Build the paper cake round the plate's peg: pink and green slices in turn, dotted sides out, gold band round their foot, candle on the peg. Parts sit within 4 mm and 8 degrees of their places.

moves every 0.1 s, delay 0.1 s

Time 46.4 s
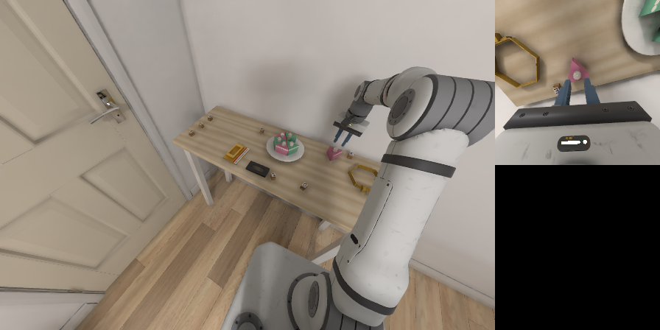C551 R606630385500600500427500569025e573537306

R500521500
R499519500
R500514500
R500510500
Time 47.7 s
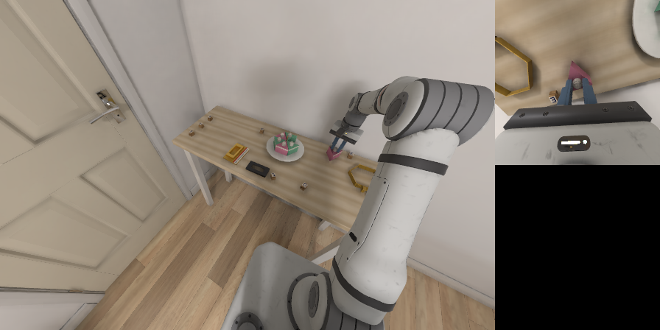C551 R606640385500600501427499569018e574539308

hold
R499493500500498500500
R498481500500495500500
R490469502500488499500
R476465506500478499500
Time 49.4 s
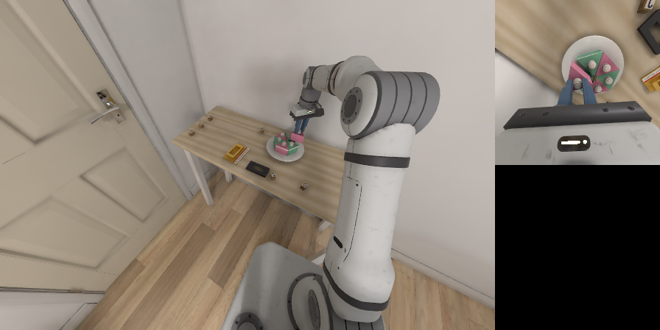C551 R562623398501600500404501472018e554536309

R498506499
R497514499
R495520499500501501500
R495521500
R496519500
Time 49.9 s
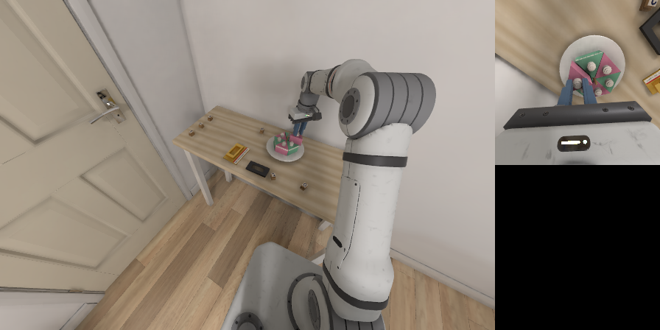C551 R560630398500600500404500473018e554538311

R497516499
R498511499
R498508500
hold
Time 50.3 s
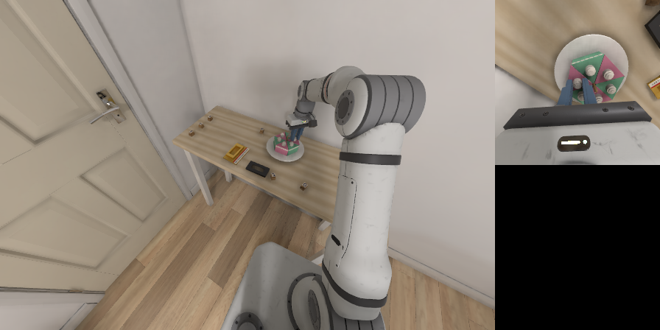C551 R559635397500600500404500472018e553539312

hold
R500501500500500500507
hold
hold
hold
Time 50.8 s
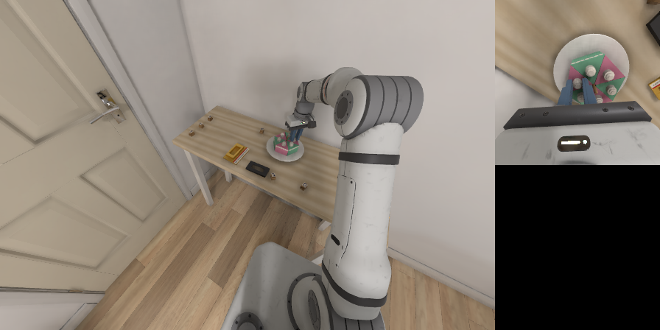C551 R559636398500600500404500472025e553539313

hold
hold
R504490496500501500500
R510480491500503500500
R524481479500508500500
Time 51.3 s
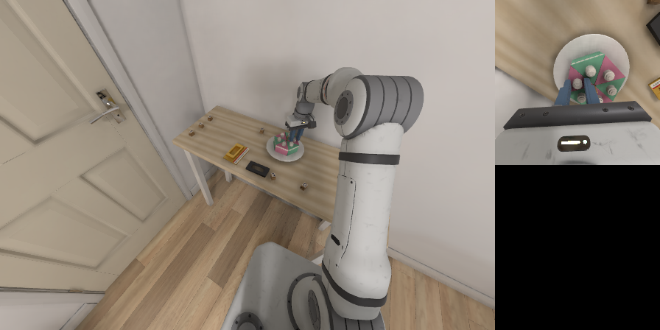C551 R560633397500600500404500473025e554537310

R536490469500512500500
R543496464500514500500
R544498463500515500500
R544500463500515500500
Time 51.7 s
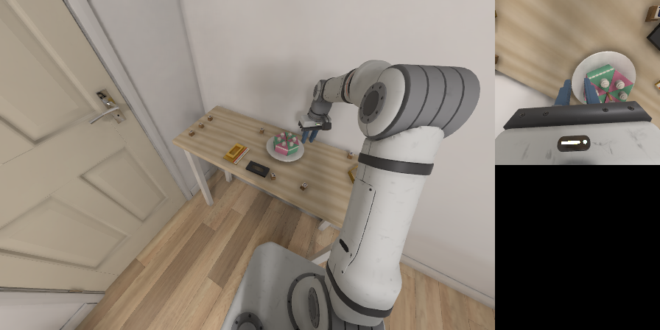C551 R574629384500600501400500490025e560530300

R544500463500515500500
R544499463499515500500
R544499462499515499500
R544500463499515499500
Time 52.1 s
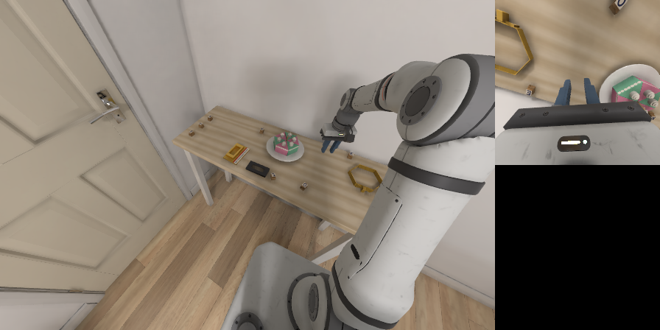C551 R592629368499600501401499512025e566525290

R544501463500514500500
R544502463500514500500
R544503463500515500500
R540505465499514499500
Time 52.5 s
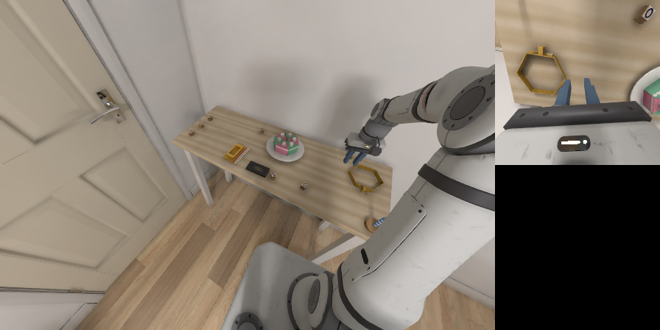C551 R610630353500600501405499532025e571523282

R536508469499512499500
R527511477500510499500
R517513485500507500500
R508509493500504500500
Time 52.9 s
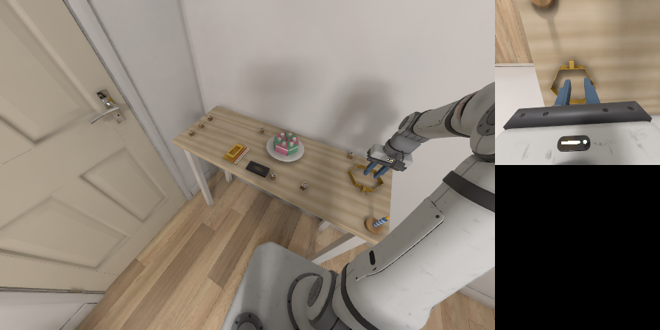C551 R623634341500600501412500548025e576523280

hold
hold
hold
hold
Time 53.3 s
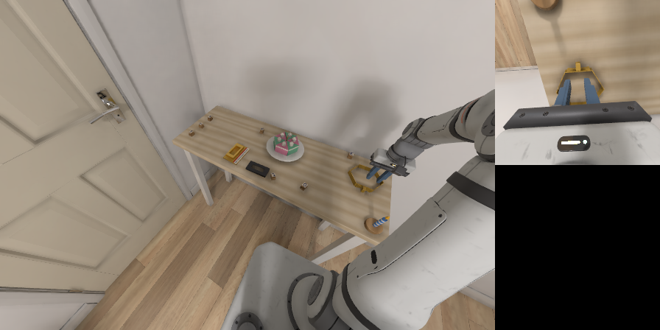C551 R625635340500600501413500550025e577523280

hold
R496507495500500500503
R493515490
R491523488
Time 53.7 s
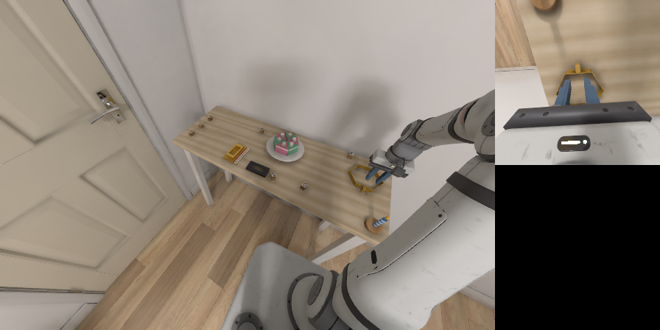C551 R623639338500600501413500550025e577523280

R493526490499501500500
R496525494
R498521498
R499516499
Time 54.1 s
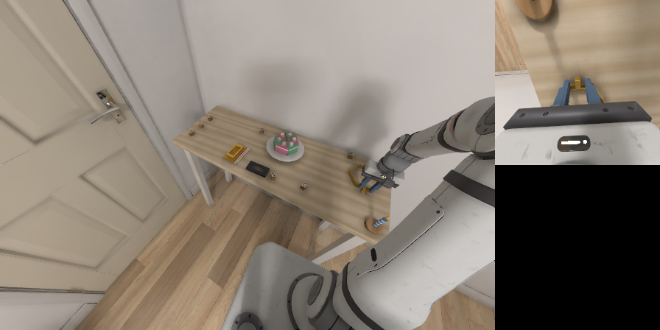C551 R621649335500600500414500550028e579525283

R500512500
hold
hold
hold
